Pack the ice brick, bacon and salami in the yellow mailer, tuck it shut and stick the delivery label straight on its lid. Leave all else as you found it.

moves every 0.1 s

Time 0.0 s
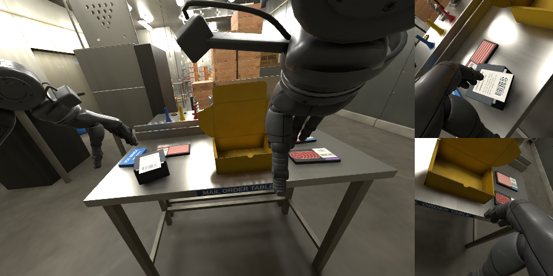C527 R521535299500600500534500594096t515488623i521606624m504606625r487607622l472604602e583502242 L426546336500600500466500406096t515512623i521394624m504394625r487393622l472396602e370547276 E521512

R501499499 L501498499
R500496498 L500496498
R500490497501500500500e499498503 L500490497501500500500e500496500
R499483496e499493504 L500483496e500489500
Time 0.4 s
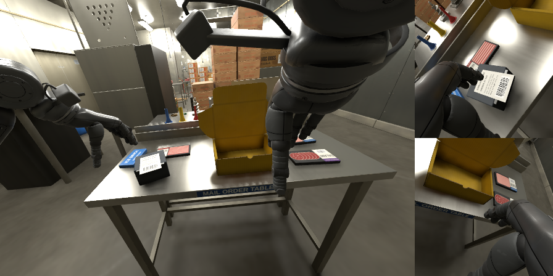C526 R521535300500600500535500594096t515488623i521606624m504606625r487607622l472604602e584504243 L426545337500600501465501406096t515512623i521394624m504394625r487393622l472396602e371548277 E521512

R500477496e498486502 L500476496e501481499
R500473496e497482500 L500472497e502477499
R501470498e495480499 L500469498e503475501
R501474499e496480498 L501473499500500500500e502477499
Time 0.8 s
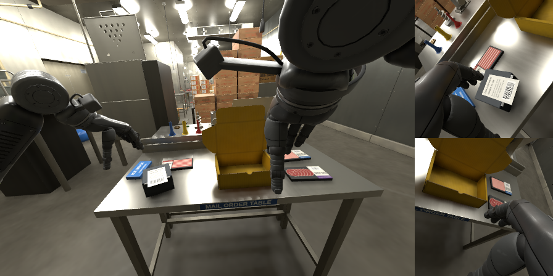C523 R524537307500600501535499594096t515488623i521606624m504606625r487607622l472604602e586510251 L429547345500600501465501406096t515512623i521394624m504394625r487393622l472396602e375553287 E521512

R501476500e496480497 L501476500e501477498
R501477499e496480497 L501477500e501478498
R501477499e496480497 L501477499e501479498
R501478499e497481497 L501478499e501479498
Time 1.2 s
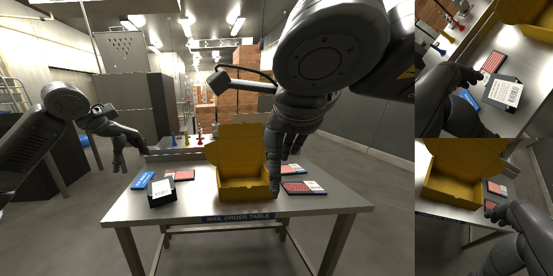C520 R527539314500600500536500593096t515488623i521606624m504606625r487607622l472604602e587514256 L433550352501600501464501407096t515512623i521394624m504394625r487393622l472396602e379555294 E521512

R501479499e497481497 L501477499e501479498
R501480499e497481497 L501478499e501480499
R501479500e496481497 L501478499e502481500
R501481500e497483498 L501481500e502483500
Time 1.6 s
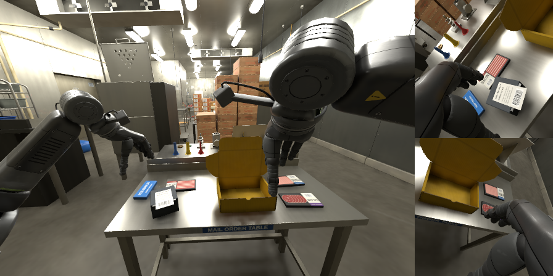C517 R530541320500600500536500593096t515488623i521606624m504606625r487607622l472604602e588516260 L435551358501600501464501407096t515512623i521394624m504394625r487393622l472396602e382557299 E521512

R501481500e497483499 L501481500e503484500
R501480499e497482499 L501480500e503483501
R501480499500500500500e497482499 L502480499e503483501
R501486500e499485500 L501485499499500501500e502486500
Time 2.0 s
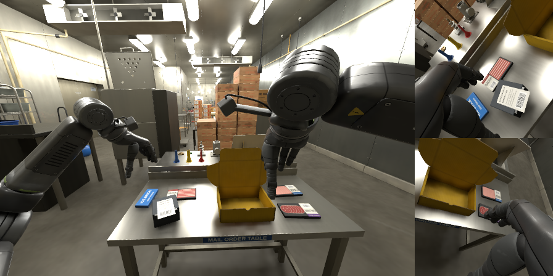C515 R532544325500600500536500593096t515488623i521606624m504606625r487607622l472604602e589519263 L437554363501600501464501407096t515512623i521394624m504394625r487393622l472396602e385560304 E521512

R501492500e499491502 L501492500e502492500
Le502498501
Re499501502 Le501503501
R501499499
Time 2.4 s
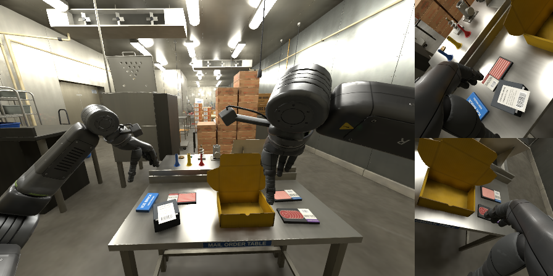C515 R532547326500600500536500593096t515488623i521606624m504606625r487607622l472604602e590520265 L438557365500600500464500407096t515512623i521394624m504394625r487393622l472396602e386562306 E521512

hold
R501497498500500500500
hold
L501498498 B505498504
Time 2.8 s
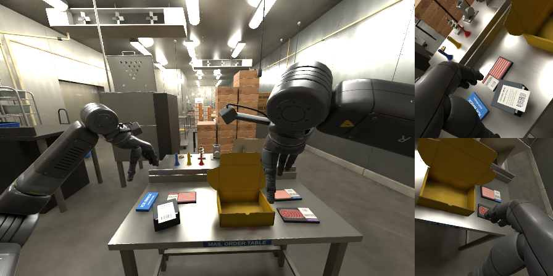C515 R532546326500600500536500593096t515488623i521606624m504606625r487607622l472604602e590521265 L438557365500600500464500407096t515512623i521394624m504394625r487393622l472396602e386562306 E521512

B514495511
B525491520
B535487528
B543484535
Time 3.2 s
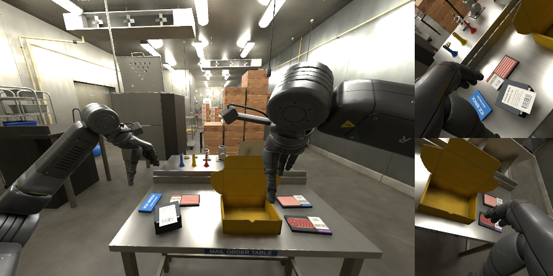C515 R533546327500600500536500593096t515488623i521606624m504606625r487607622l472604602e590521263 L438556365500600500464500407096t515512623i521394624m504394625r487393622l472396602e387562307 E522512

B550482541
B555481544
B559480547
B560480548
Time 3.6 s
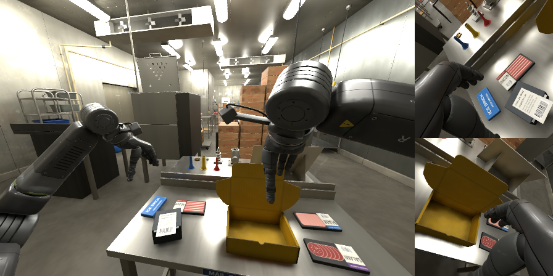C515 R532546326500600500536500593096t515488623i521606624m504606625r487607622l472604602e588521261 L438556365500600500464500407096t515512623i521394624m504394625r487393622l472396602e385562306 E521512

B559480548
B555481545
B550483541
B543485535
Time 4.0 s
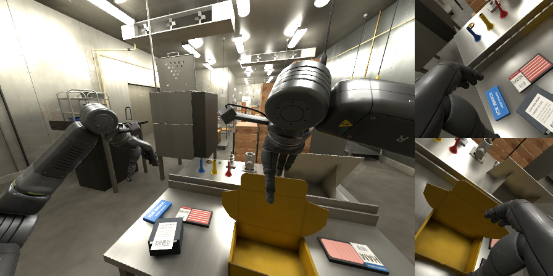C515 R532547326500600500536500593096t515488623i521606624m504606625r487607622l472604602e588520261 L437557364500600499464499407096t515512623i521394624m504394625r487393622l472396602e384562305 E521512

R498497496 B535487528
B525490521
B515494512
hold
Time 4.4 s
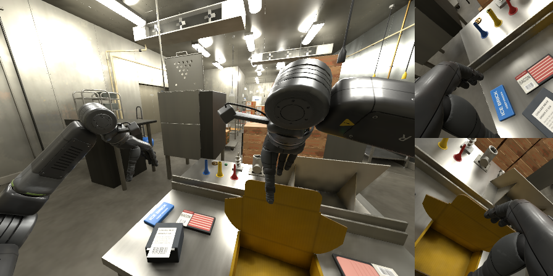C515 R532546326500600500536500593096t515488623i521606624m504606625r487607622l472604602e588520264 L437556364500600500464500407096t515512623i521394624m504394625r487393622l472396602e385562304 E521512

hold
hold
hold
hold
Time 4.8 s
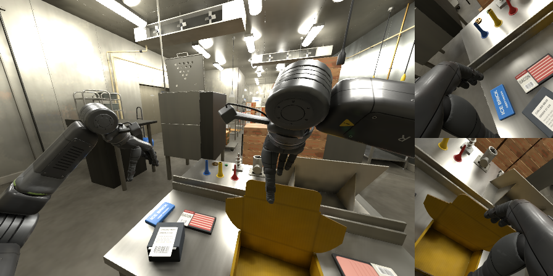C515 R532546326500600500536500593096t515488623i521606624m504606625r487607622l472604602e590520266 L438556365500600500464500407096t515512623i521394624m504394625r487393622l472396602e387562307 E522512

hold
hold
hold
hold
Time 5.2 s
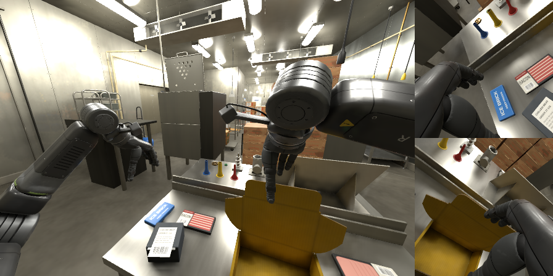C515 R532546326500600500536500593096t515488623i521606624m504606625r487607622l472604602e590521265 L438556365500600500464500407096t515512623i521394624m504394625r487393622l472396602e386562306 E521512

E497504
E486524
L502499499 E467555
E447587
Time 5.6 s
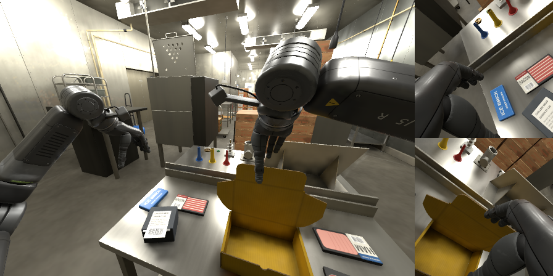C523 R524543329500600500528500596096t515488623i521606624m504606625r487607622l472604602e587518273 L427554360500600500472500404096t515512623i521394624m504394625r487393622l472396602e380559297 E517519

E435606
E435606
E448586
E468553
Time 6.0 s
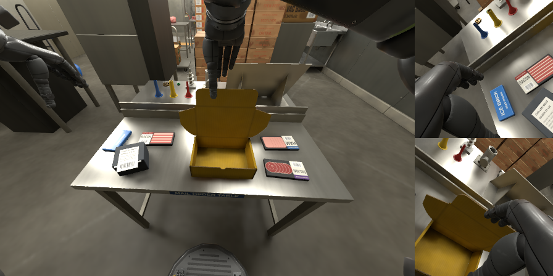C547 R497535336500600500502500600096t515488623i521606624m504606625r487607622l472604602e572509298 L395545340500600500498500400096t515512623i521394624m504394625r487393622l472396602e366550268 E502544

hold
hold
hold
hold
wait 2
